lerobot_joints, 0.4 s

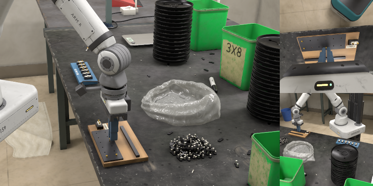R joints 8 28 108 0 44 -44, 557 -71 797, -1 0 -100, -59 81 0, 4. Torso joints 356. Camera 919 -1003 1385, -27 87 -42, 95 31 3
{"j1.pos": 8.0, "j2.pos": 27.8, "j3.pos": 108.5, "j4.pos": -0.4, "j5.pos": 44.1, "j6.pos": -43.7, "grip.pos": 4, "t1.pos": 355.6}

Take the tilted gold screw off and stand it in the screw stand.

{"j1.pos": 7.9, "j2.pos": 28.0, "j3.pos": 108.5, "j4.pos": -0.4, "j5.pos": 43.9, "j6.pos": -43.7, "grip.pos": 6, "t1.pos": 355.6}
